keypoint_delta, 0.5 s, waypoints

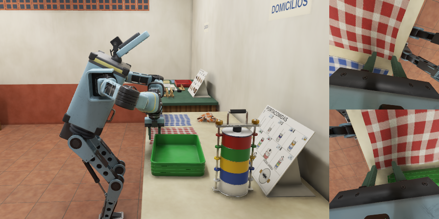R -60 546 1437, 0 100 0, 100 0 7, 42. L -73 545 1698, 0 100 0, -100 0 -6, 42. Base. Camera 580, 0 25 97, 100 0 0

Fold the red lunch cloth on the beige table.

R502521497 L499521501500499501500499501 B500500500
